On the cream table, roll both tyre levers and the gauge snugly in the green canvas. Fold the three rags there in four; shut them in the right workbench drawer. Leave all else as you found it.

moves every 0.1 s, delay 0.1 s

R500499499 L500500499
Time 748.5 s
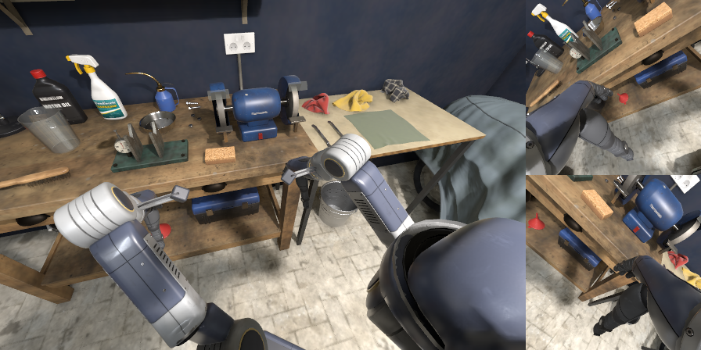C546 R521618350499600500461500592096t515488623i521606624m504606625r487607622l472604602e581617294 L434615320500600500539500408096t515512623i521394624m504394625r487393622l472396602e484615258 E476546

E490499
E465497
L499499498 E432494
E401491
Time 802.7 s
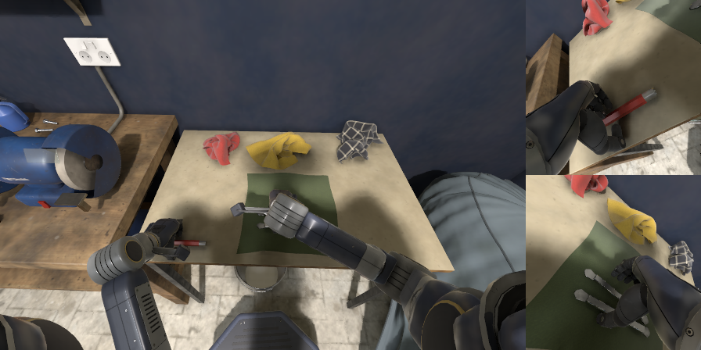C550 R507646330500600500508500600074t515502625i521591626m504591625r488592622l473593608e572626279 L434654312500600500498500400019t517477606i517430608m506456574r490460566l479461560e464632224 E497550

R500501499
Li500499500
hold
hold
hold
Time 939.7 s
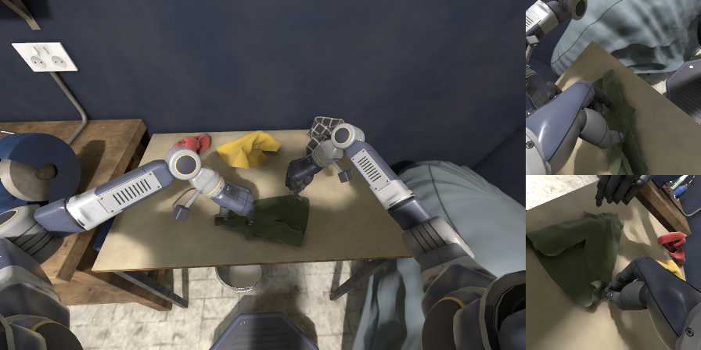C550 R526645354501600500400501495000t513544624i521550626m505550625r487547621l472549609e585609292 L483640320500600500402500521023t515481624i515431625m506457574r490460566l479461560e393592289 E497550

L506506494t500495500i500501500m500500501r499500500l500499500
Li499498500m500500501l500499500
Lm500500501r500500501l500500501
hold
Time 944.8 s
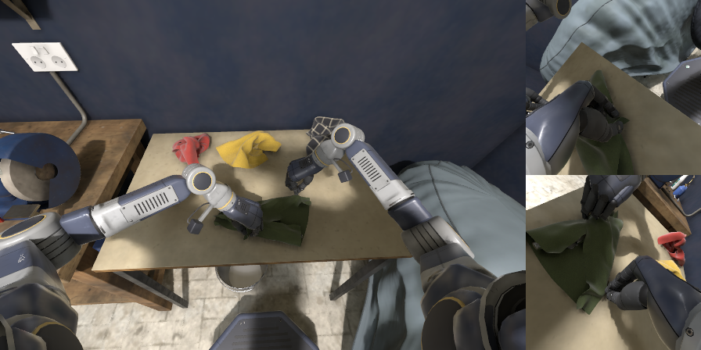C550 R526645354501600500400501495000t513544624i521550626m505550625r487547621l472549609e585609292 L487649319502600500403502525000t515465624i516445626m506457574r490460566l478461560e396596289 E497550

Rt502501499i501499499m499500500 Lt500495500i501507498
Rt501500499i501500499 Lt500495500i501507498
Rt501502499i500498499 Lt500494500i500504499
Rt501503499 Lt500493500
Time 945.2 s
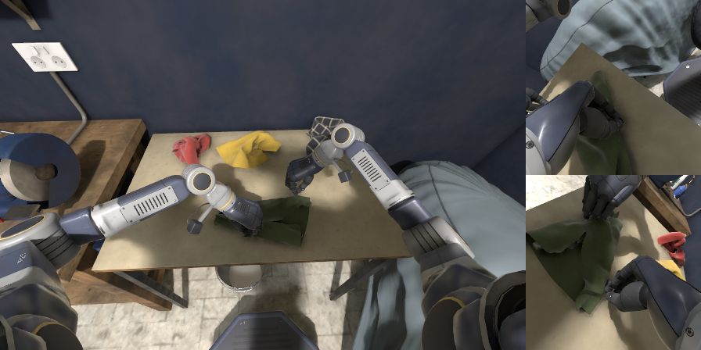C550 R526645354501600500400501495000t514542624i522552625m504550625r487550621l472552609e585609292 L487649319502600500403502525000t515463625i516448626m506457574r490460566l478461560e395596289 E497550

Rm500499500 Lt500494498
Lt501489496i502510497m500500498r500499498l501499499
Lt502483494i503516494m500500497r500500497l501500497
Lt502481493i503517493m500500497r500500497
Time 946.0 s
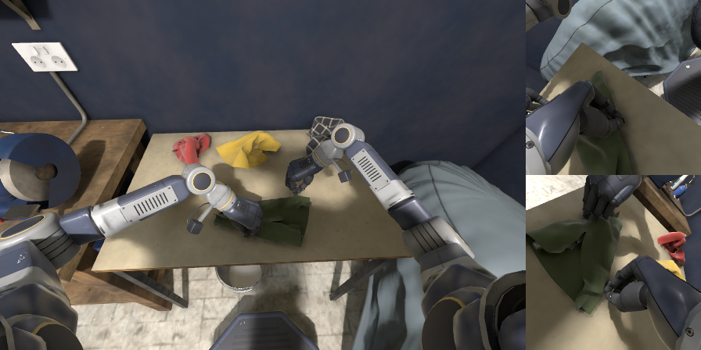C550 R526645354501600500400501495000t514543624i522552625m504550625r487550621l472553609e585609292 L487649319502600500403502525000t516462625i519448626m506457569r491460561l480461555e395596289 E497550

Lm500500497r500500497l500500498
Lm500500497l500500498
Lm500500497r499499498l500499498
Lm500500497
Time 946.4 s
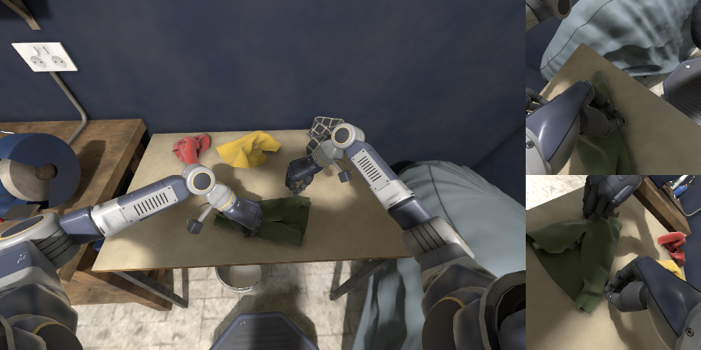C550 R526645354501600500400501495000t514543624i522552625m504550625r487550621l472553609e585609292 L487649319502600500403502525000t516462625i519448626m506456565r490460558l479461553e395596289 E497550

Lm500499498
Lr500499499l500499499
L500502498m500499499
Lr500499499l500499499
Lr500498499
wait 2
L500499499
L499497498t501477491i501521491
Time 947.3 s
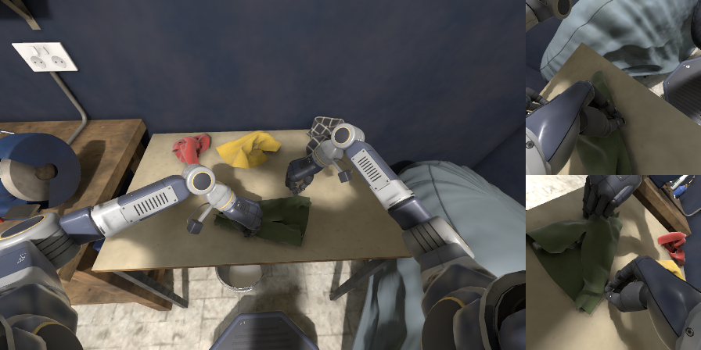C550 R526645354501600500400501495000t514543624i522552625m504550625r487550621l472553609e585609292 L487649319502600500403502525000t516462625i519448626m506455563r490457556l478459551e395596289 E497550

L499495497t501476491i501522490
L499492497t501476490i502522490
L498491497t502475490
L497491499
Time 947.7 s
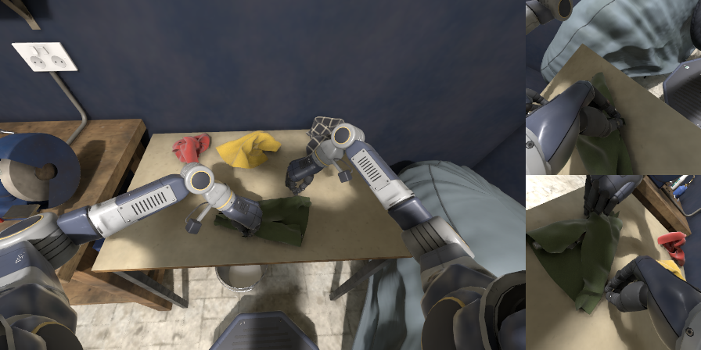C550 R526645354501600500400501495000t514543624i522552625m504550625r487550621l472553609e585609292 L486647318502600500403502525000t515462625i517449626m506455563r490457556l478459551e394595288 E497550

L496491501
L495491502
L494491502
L495491502
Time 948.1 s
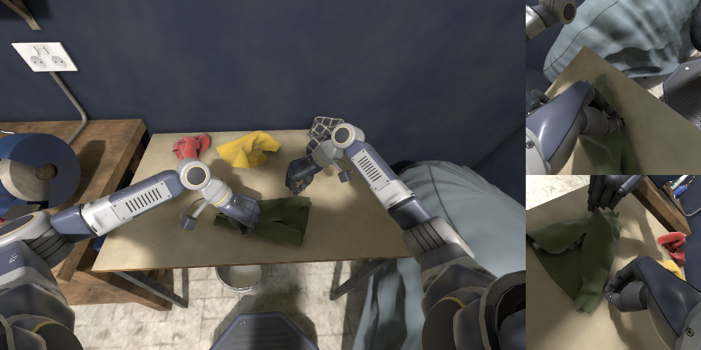C550 R526645354501600500400501495000t514543624i522552625m504550625r487550621l472553609e585609292 L484643319502600500403502525000t515462625i517449626m506455563r490457556l478459551e393594288 E497550

L496492502
L497495500
hold
hold
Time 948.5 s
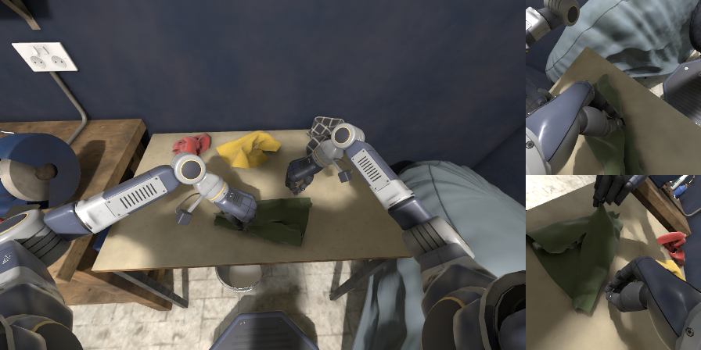C550 R526645354501600500400501495000t514543624i522552625m504550625r487550621l472553609e585609292 L483641319502600500403502525000t515462625i517449626m506455563r490457556l478459551e393593288 E497550

hold
hold
R505491500t500501499i500499500m500501500r500503501l500502501 L496491504
R511483501t500491501i500509502m499509501r500510501l498508501 L491482508e497488504
R513480501t500481501i500514501m500517501r500520501l499515501 L490478509e496486504
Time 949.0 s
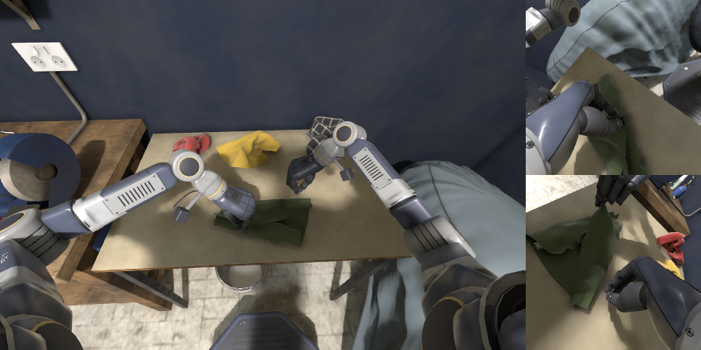C550 R529642354501600500400501495000t514541624i522553626m504553625r487554622l472555610e587607292 L481637321502600500403502525000t515462625i517449626m506455563r490457556l478459551e392590289 E497550

R512480500t500478500i500519500m500520500l500518500 L490478508e497488503
R513480501i500517500m500513500r501509499l501514499 L490478509e497489503
R513481501i499510499m500508500r500506499l501508499 L489479510
R513487500t501498500i499503499m500503500l501504499 L490483514
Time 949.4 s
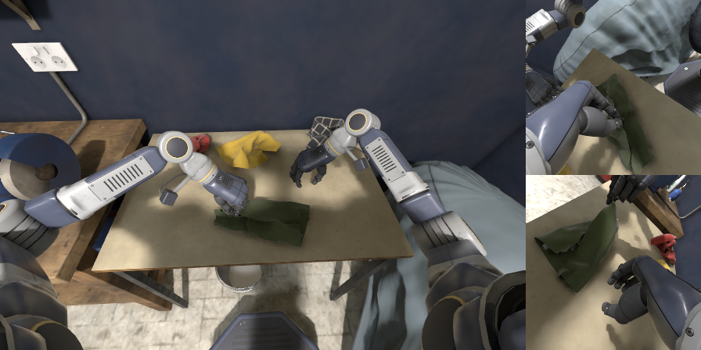C550 R534633355500600500400501495037t514520624i522574626m504572626r488570622l472573609e589604293 L476627326502600500403502525000t515462625i517449626m506455563r490457556l478459551e390585290 E497550

R514493500r500504500 L491486519
R516496500 L492488521
R516496500 L492488521
R515496500 L491489521e506489510
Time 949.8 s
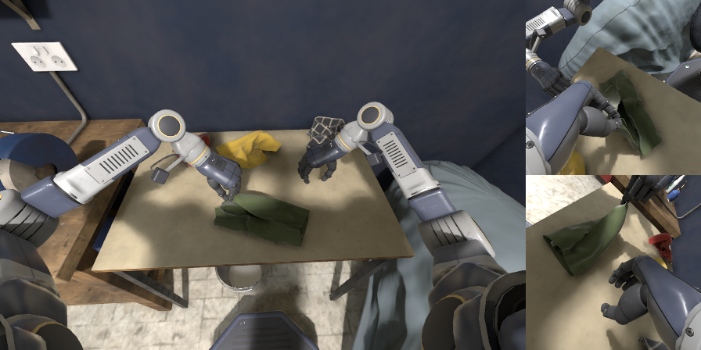C550 R542631355501600500400501495038t515520624i521573625m504573625r488574622l473575609e592602292 L472621336502600499403502525000t515462625i517449626m506455563r490457556l478459551e392582293 E497550

R514496500 L491490521e506488510
R510497500 L494500523
R505498499 L497510526
R503499499 L498515527
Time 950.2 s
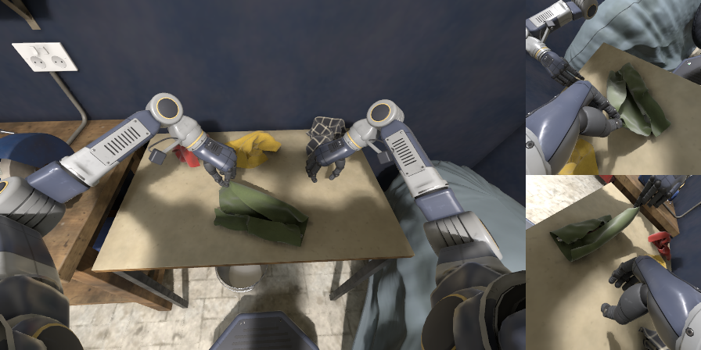C550 R545630356500600500400500495038t515520624i521573625m504573625r488574622l473575609e593602292 L470623347502600499403502525000t515462625i517449626m506455563r490457556l478459551e396580297 E497550

R504499499 L498515528
R504499499 L498514527
R503500499 L498515526e520498514
R502500499 L499517521
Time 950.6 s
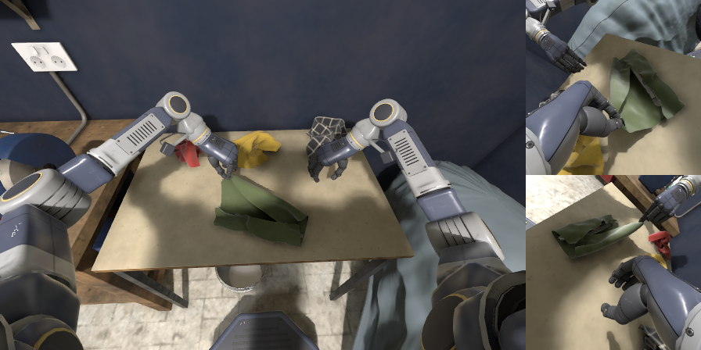C550 R547630356501600500400501495038t515520624i521573625m504573625r488574622l473575609e593602291 L469630359502600499403502525000t515462625i517449626m506455563r490457556l478459551e404581303 E497550

R501501499 L500518515
L501519512
R499501499 L501520512
L501520512
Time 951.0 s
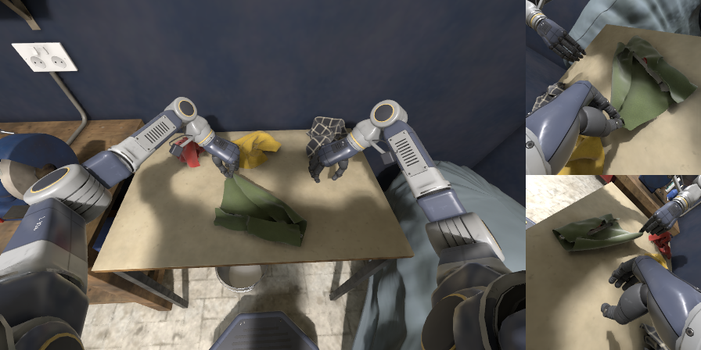C550 R547631356501600500400501495038t515520624i521573625m504573625r488574622l473575609e593602291 L470639365502600499403502525000t515462625i517449626m506455563r490457556l478459551e412583306 E497550

R499501499 L501519512
L502519513
R500500499 L501518512
R500500499 L500511506
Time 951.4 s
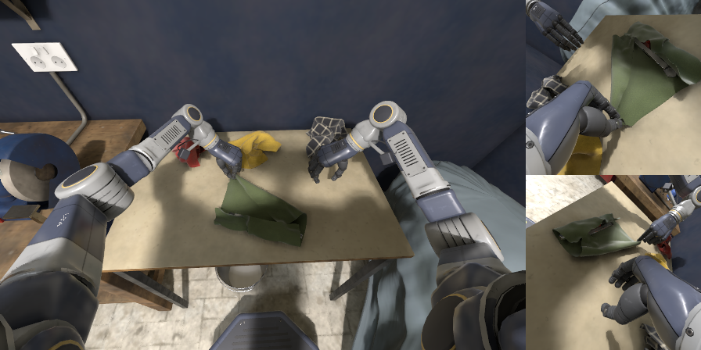C550 R547631356501600500400501495038t515520624i521573625m504573625r488574622l473575609e593602291 L471646371502600499403502525000t515462625i517449626m506455563r490457556l478459551e421585310 E497550

hold
hold
hold
hold
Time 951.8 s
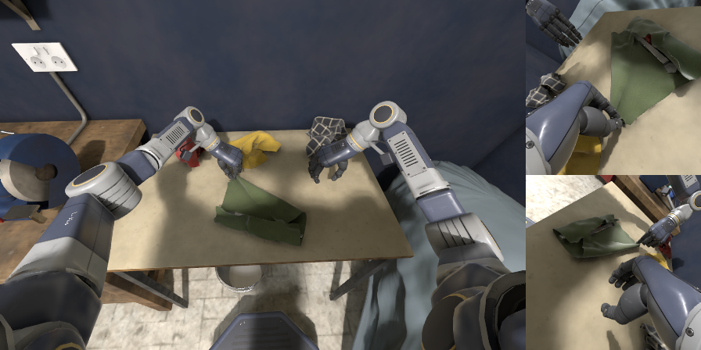C550 R547632356501600500400501495038t515520624i521573625m504573625r488574622l473575609e593602291 L471647371502600499403502525000t515462625i517449626m506455563r490457556l478459551e422585310 E497550

hold
hold
hold
R499499498 L499498499
hold
R499499499
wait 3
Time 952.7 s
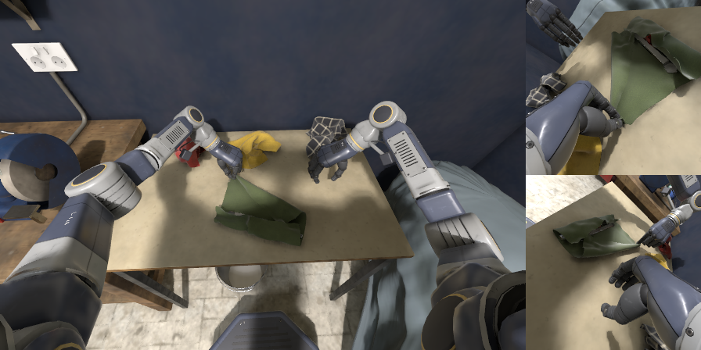C550 R547631356501600500400501495038t515520624i521573626m504573625r488574622l473575609e593602291 L471647371502600499403502525000t515462625i517449626m506455563r490457556l478459551e422585310 E497550

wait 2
Rt500497501i499505501m500496498r500499500
Rt500487502i498515502m500483487r500488495l501494499
Rt500476501i496525500m501473469r501470476l504477491
Rt500473498i495526497m502476460r502468456l506463470
Rt500480497m502488467r500481455l505471456
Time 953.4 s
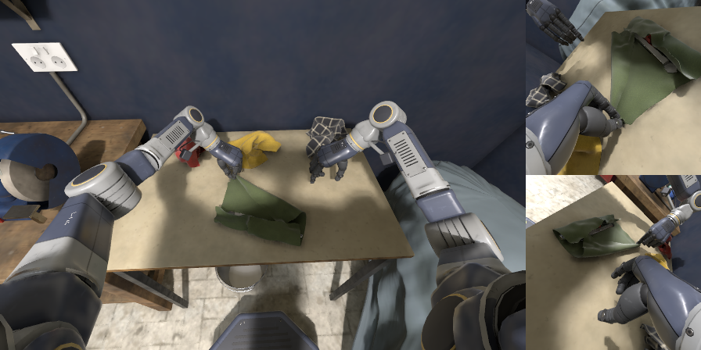C550 R547631356501600500400501495063t515494625i516601625m505544589r488541587l478543590e593602291 L471647371502600499403502525000t515462625i517449626m506455563r490457556l478459551e422585310 E497550

Rm501497480r501495470l501489464
Rr501502489l500500482
Rm500500496r501500495l501500496
R498500497500499500500t500504501i500497501m500500498l501500497
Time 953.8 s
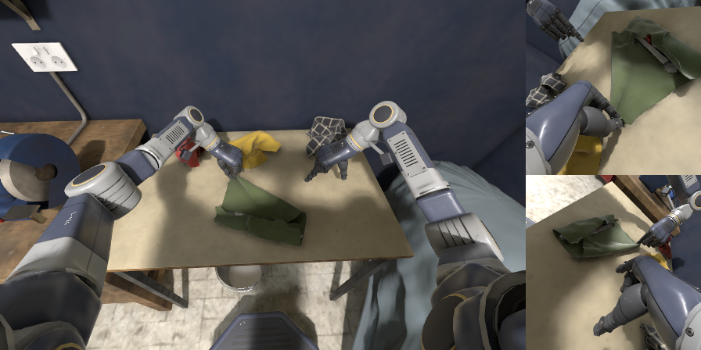C550 R547631355501600500400501495071t515488623i515605624m506543575r490540567l479538562e593602291 L471647371502600499403502525000t515462625i517449626m506455563r490457556l478459551e422585310 E497550

R489503490500494500500t500512501i500489501
R479506483500488500500t500513501
R474507479500486500500t500513500i500487500l500500499e494504503
R473507478499485500500t500512500i500488500
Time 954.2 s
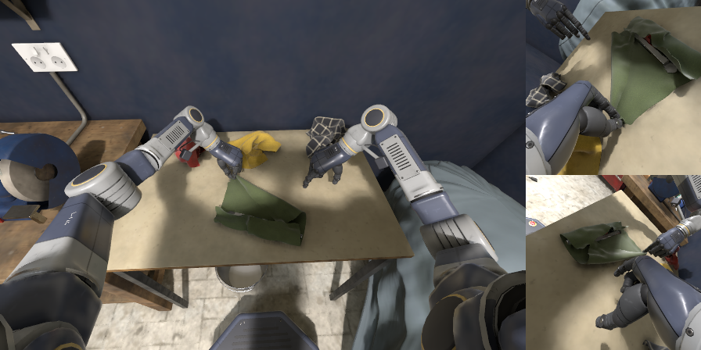C550 R539634350500600500402501480052t515501624i515593625m506543574r490540566l479539560e591604291 L471647371502600499403502525000t515462625i517449626m506455563r490457556l478459551e422585310 E497550

R474508478499485500500t500513500i500487500
R474508479500485501500t500514500i500487500
R474507479500486501500t500512500i500488500
R474507478500486500500t500502500i500497500
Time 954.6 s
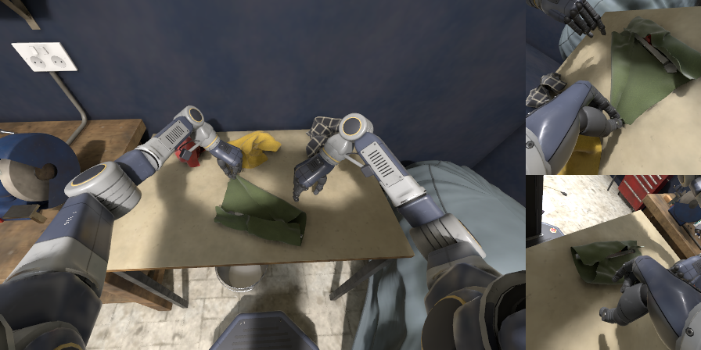C550 R528637341500600500409500459028t515517624i515576625m506543574r490540566l479539560e587606292 L471647371502600499403502525000t515462625i517449626m506455563r490457556l478459551e422585310 E497550

R474508478500485500500t501508499i501491499m500500498r500501498l500501498
R476507480500486500500t500502500i500498500m500501500r500501500l500501500
R486504488499492500500t500503500l500500501e494499505
Rt500505499i500494499m500501500r499500500l500499500
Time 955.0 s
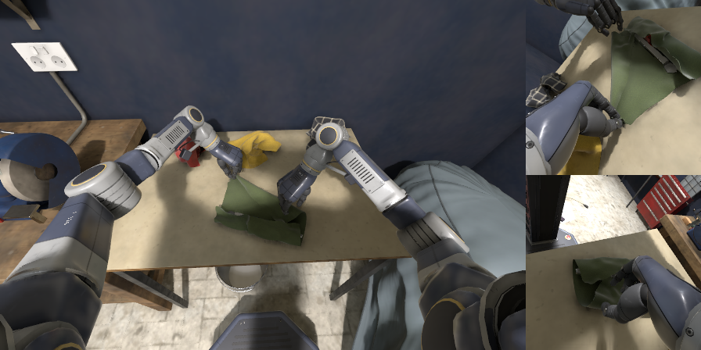C550 R519640333500600499418500443022t515521624i515572625m506544574r490541566l479539560e583608294 L471647371502600499403502525000t515462625i517449626m506455563r490457556l478459551e422585310 E497550

R500499499t500499500i499500500m500500501r500500501l500499500
Rt500499500
hold
Ri500502500
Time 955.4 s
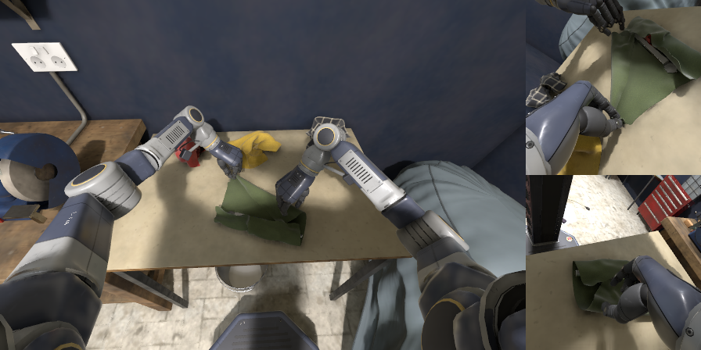C550 R519640333500600499418500443021t515521624i515572625m506544575r490541566l478539559e583608295 L471647371502600499403502525000t515462625i517449626m506455563r490457556l478459551e422585310 E497550

R500500499
R499504499
R498510500
R497513500
R497514499
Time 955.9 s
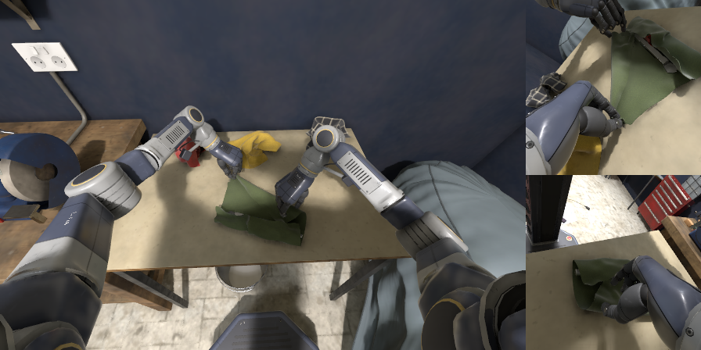C550 R518643333500600499418500443022t515521624i515572625m506544575r490541566l478539559e582609294 L471647371502600499403502525000t515462625i517449626m506455563r490457556l478459551e422585310 E497550

R498511499500500501500
R499508499500500502500
R500506499500500502500
R501505499500500502500
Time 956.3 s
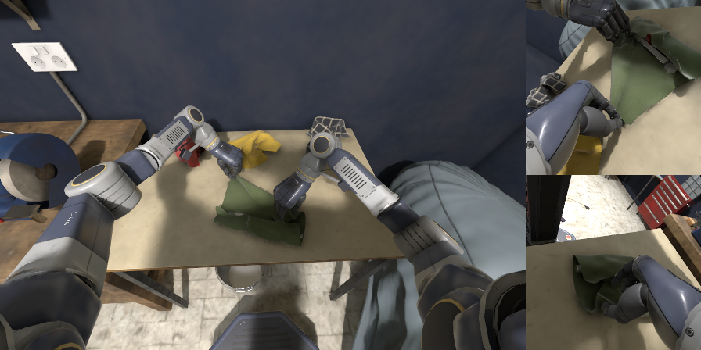C550 R517648333498600499418498443022t515521624i515572625m506544575r490541566l478539559e582611292 L471647371502600499403502525000t515462625i517449626m506455563r490457556l478459551e422585310 E497550

R500503499
R500501499
hold
hold
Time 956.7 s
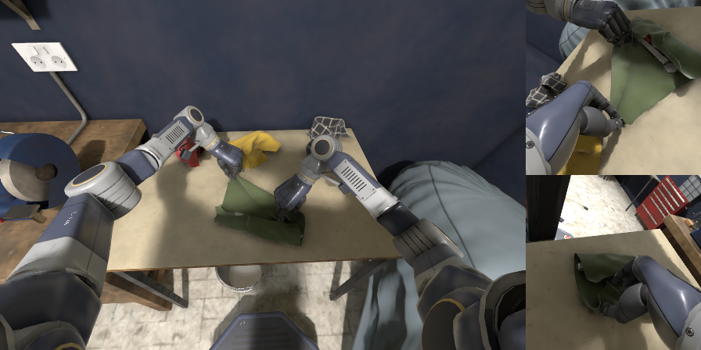C550 R517649333497600499418497443021t515522624i515572625m506544575r490541566l478539559e582611292 L471647371502600499403502525000t515462625i517449626m506455563r490457556l478459551e422585310 E497550

hold
Rt500502500i500499500
Rt500504500i500496500
hold
Rt500504500i500496500
Ri500496500
Rt500503500i500496500
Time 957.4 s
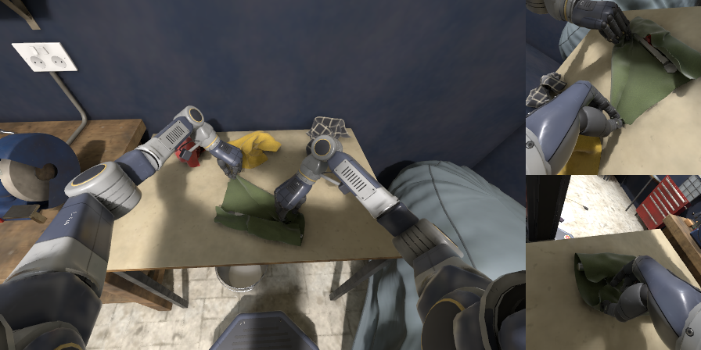C550 R517649333497600499418497443014t515526624i515568625m506544575r490541566l478539559e582611292 L471647371502600499403502525000t515462625i517449626m506455563r490457556l478459551e422585310 E497550

Rt500503500i500496500
Rt500503500i500496500
Rt500503500i500496500
Rt500503500i500496500
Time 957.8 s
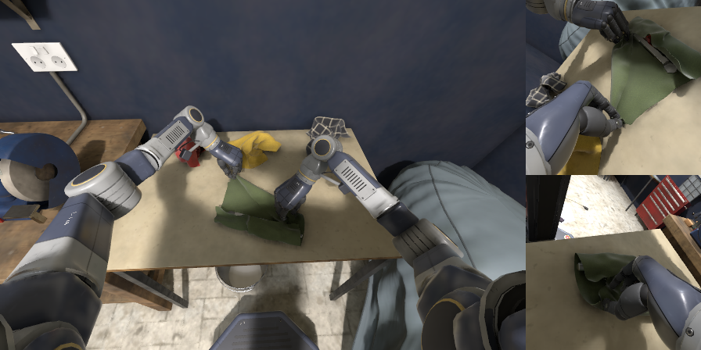C550 R517649333497600499418497443008t515530624i515562625m506544575r490541566l478539559e582611292 L471647371502600499403502525000t515462625i517449626m506455563r490457556l478459551e422585310 E497550

Rt499503500i500496500
Rt499503500i500496500
Rt500503500i501495500
Rt500504500i500495500
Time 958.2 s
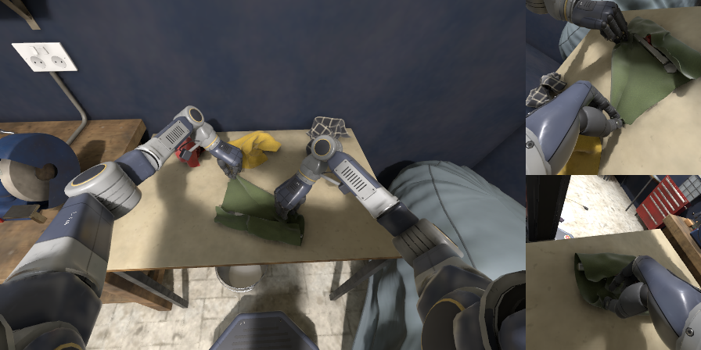C550 R517649333497600499418497443002t515533624i516557625m506544575r490541566l478539559e582611292 L471647371502600499403502525000t515462625i517449626m506455563r490457556l478459551e422585310 E497550

Rt500504500i500495500
Rt500504500i500495500
Rt500504500i501495499
Rt500504500i501494499
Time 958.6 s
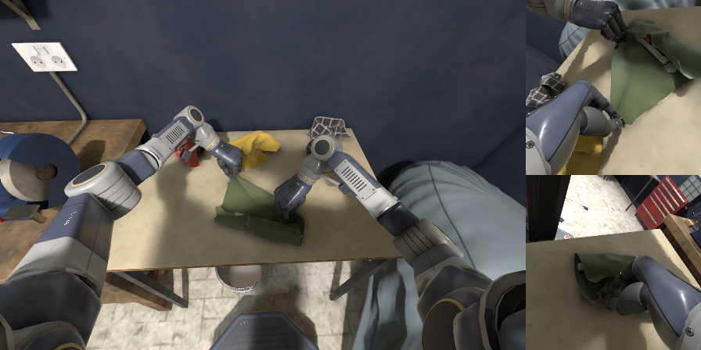C550 R517649333497600499418497443000t515537624i516553626m506544575r490541566l478539559e582611292 L471647371502600499403502525000t515462625i517449626m506455563r490457556l478459551e422585310 E497550

Rt500505500i501494499
Rt500505500
Rt500506500
Rt500507499
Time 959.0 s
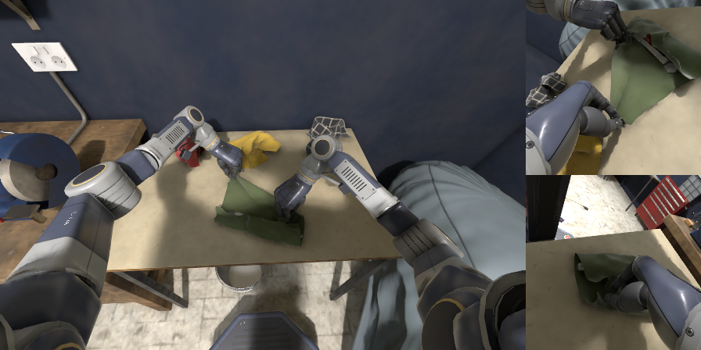C550 R517649333497600499418497443000t515540625i517551626m506544575r490541566l478539559e582611292 L471647371502600499403502525000t515462625i517449626m506455563r490457556l478459551e422585310 E497550

Rt500508499
Rt501506498m500500499
Rt502513495i502488496m500500497r500500498l501501498
Rt502520491i503480492r500500497
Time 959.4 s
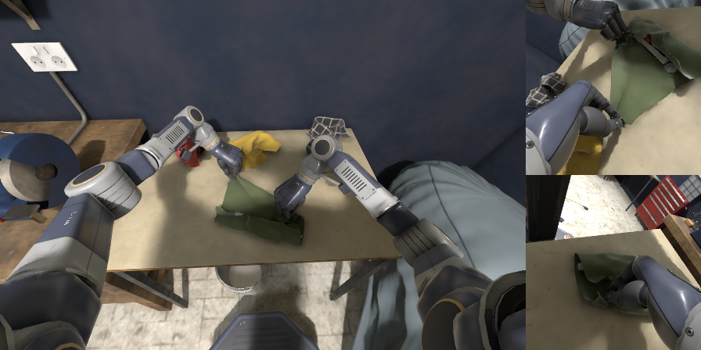C550 R517649333497600499418497443000t515542625i517552626m506544574r490541566l479539559e582611292 L471647371502600499403502525000t515462625i517449626m506455563r490457556l478459551e422585310 E497550

Rt503522490i504478490m500500497l501501497
Rm500500497r500500497
Rm500500497r500500497l500500498
Rt504521491m500500497l500500498
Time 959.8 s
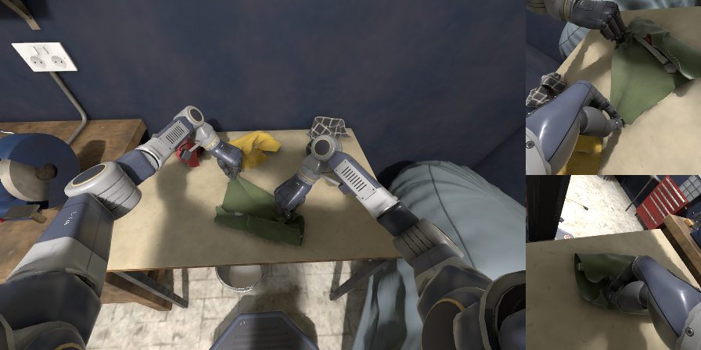C550 R517649333497600499418497443000t513543624i517551626m506544569r490541562l479540556e582611292 L471647371502600499403502525000t515462625i517449626m506455563r490457556l478459551e422585310 E497550

Rm500500497r500500497l500500498
Rm500500497l500501498
Rm500500497r500500497l500501498
Rm500500497l500501498
Rm500500497r499501498l500501498
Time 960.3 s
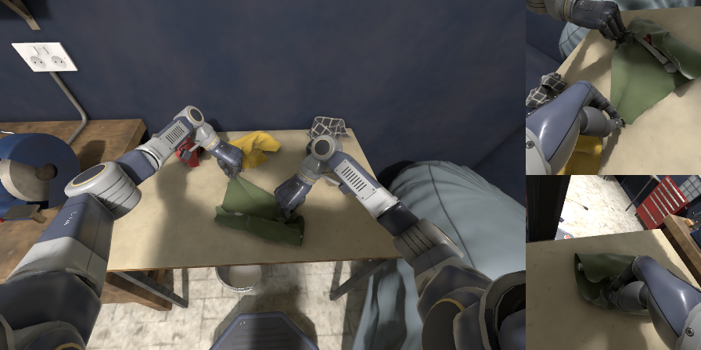C550 R517649333497600499418497443000t513543624i517551625m506544565r491541558l479541553e582611292 L471647371502600499403502525000t515462625i517449626m506455563r490457556l478459551e422585310 E497550

Rm500501498r499501498
Rl500501499
Rr500501499
hold
Rr500502499
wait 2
R500495500
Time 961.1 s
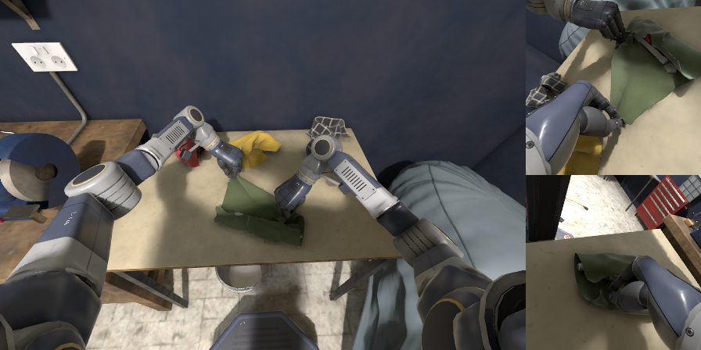C550 R517649333497600499418497443000t513543624i517551625m506545563r490543556l478542551e582611292 L471647371502600499403502525000t515462625i517449626m506455563r490457556l478459551e422585310 E497550

R501490501
R502487501
R503487502
R505487504
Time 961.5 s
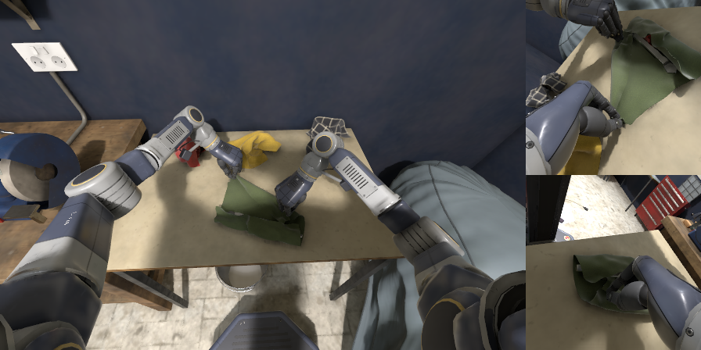C550 R518645334497600499418497443000t513543624i517551625m506545563r490543556l478542551e582610293 L471647371502600499403502525000t515462625i517449626m506455563r490457556l478459551e422585310 E497550

R507487505
R508486506t504518493i503482492e504489508
R509486507
R509486507499500500500
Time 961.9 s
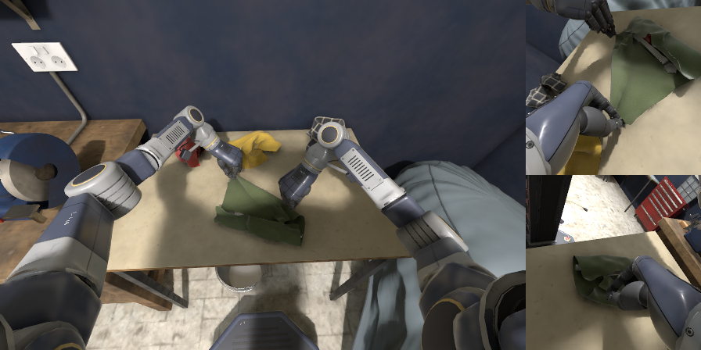C550 R521639337497600499418497443000t513543624i517551626m506545563r490543556l478542551e584606296 L471647371502600499403502525000t515462625i517449626m506455563r490457556l478459551e422585310 E497550

R508487507t503512496i501488496m500501498r500501498l500501498
R504492504t502504499i500496499r500501499l500500499
Rt501503498i500497499m500499502r500499502l501499501
Rt501503498m500498505r500498504l501498504
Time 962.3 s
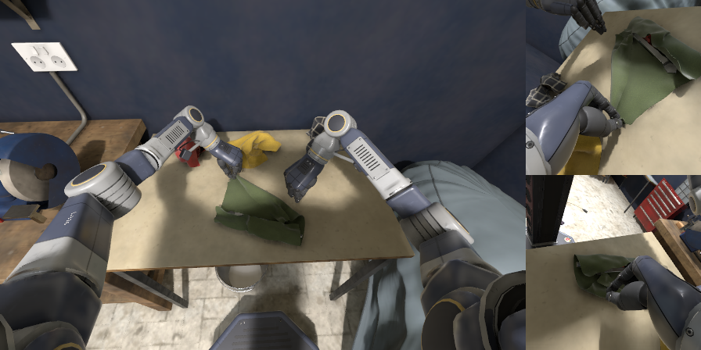C550 R524635339497600498418496443000t514542625i517552626m506546562r490544555l478542550e584604297 L471647371502600499403502525000t515462625i517449626m506455563r490457556l478459551e422585310 E497550

Rm500498506r500498505l501498504
Rt501505498
Rm500500502
R499500499501501500500t501504499l500500501
